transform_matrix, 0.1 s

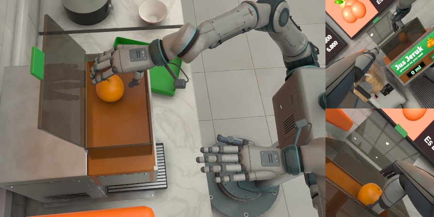R 699 17 526, 47 7 -88, 87 14 48, 91, tips 15 -5 122, 21 100 120, 4 101 123, -12 101 119, -28 99 100. L 412 220 504, 47 0 -88, -88 0 -47, 27, tips 56 -103 74, 27 -140 92, 4 -150 97, -17 -141 92, -40 -120 81. Camera 601 395 1252, -4 -39 -92, -100 0 4
right matrix: -0.155 0.867 0.474 0.699 0.988 0.139 0.068 0.017 -0.007 0.479 -0.878 0.526; gripper: 0.091; thumb: 0.015 -0.005 0.122; index: 0.021 0.100 0.120; middle: 0.004 0.101 0.123; ring: -0.012 0.101 0.119; little: -0.028 0.099 0.100
left matrix: -0.003 -0.883 0.469 0.412 -1.000 0.003 -0.002 0.220 0.001 -0.469 -0.883 0.504; gripper: 0.027; thumb: 0.056 -0.103 0.074; index: 0.027 -0.140 0.092; middle: 0.004 -0.150 0.097; ring: -0.017 -0.141 0.092; little: -0.040 -0.120 0.081

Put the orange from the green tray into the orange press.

right matrix: -0.154 0.798 0.582 0.698 0.988 0.126 0.088 0.017 -0.003 0.589 -0.808 0.562; index: 0.021 0.099 0.120
left matrix: -0.003 -0.883 0.469 0.412 -1.000 0.003 -0.002 0.220 0.000 -0.469 -0.883 0.504; gripper: 0.026; thumb: 0.056 -0.103 0.075; ring: -0.018 -0.142 0.092
